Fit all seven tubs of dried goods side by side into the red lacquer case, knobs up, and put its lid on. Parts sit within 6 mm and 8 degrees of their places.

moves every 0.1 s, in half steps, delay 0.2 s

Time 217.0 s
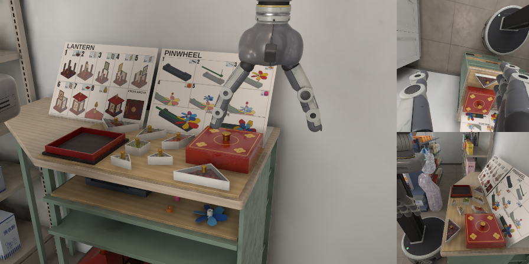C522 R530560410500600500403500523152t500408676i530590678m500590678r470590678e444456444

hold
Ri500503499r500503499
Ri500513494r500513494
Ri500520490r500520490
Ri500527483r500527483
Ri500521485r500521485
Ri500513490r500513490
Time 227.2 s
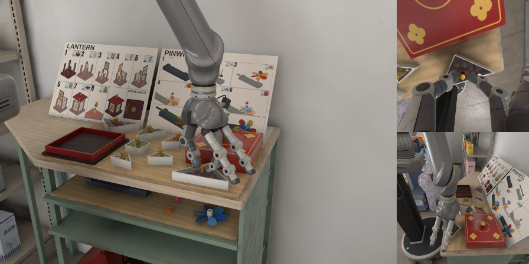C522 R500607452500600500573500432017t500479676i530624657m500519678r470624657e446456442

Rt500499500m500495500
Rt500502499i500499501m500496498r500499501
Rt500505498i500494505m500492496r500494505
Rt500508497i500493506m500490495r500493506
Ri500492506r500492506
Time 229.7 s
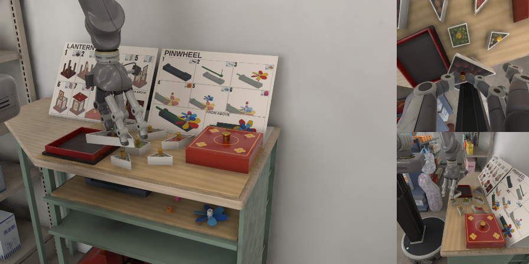C522 R434591480498600502572503430009t500482676i530596676m500514678r470596676e404432449

R409500537502500501500
R419508532502500501500
R432516529
R454522519
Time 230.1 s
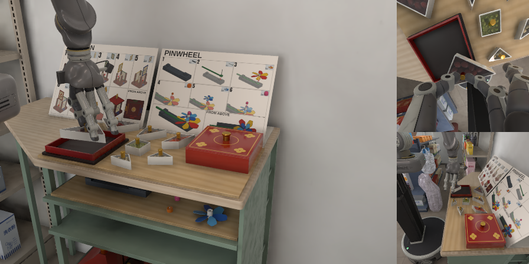C522 R416591487497600503572504430009t500482676i530596676m500514678r470596676e397431451

R475522510
R489512504
R496504502502500501500
hold
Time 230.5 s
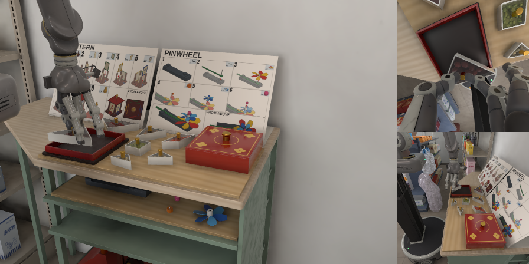C522 R407596491496600503572505430009t500482676i530596676m500514678r470596676e393434458

hold
R500502500503502503500
R500504500506504505500
R501510498
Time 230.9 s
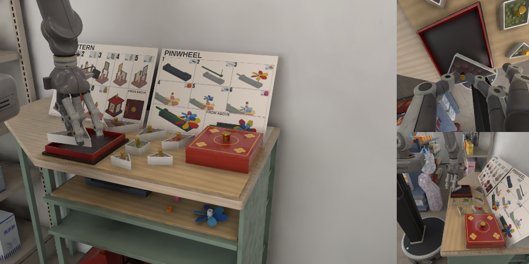C522 R406596491495600504571506430009t500482676i530596676m500514678r470596676e395434457

R501514498
R497518500
R499520502
R501518498
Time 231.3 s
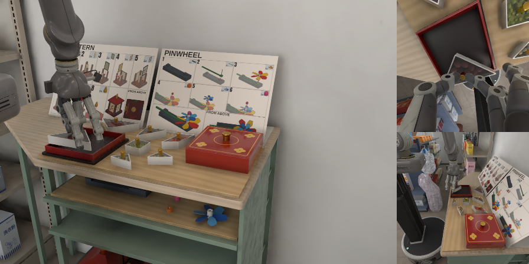C522 R406599491494600506570509429009t500482676i530596676m500514678r470596676e400436459

R500518497
R500516497
R500512497
R500508497
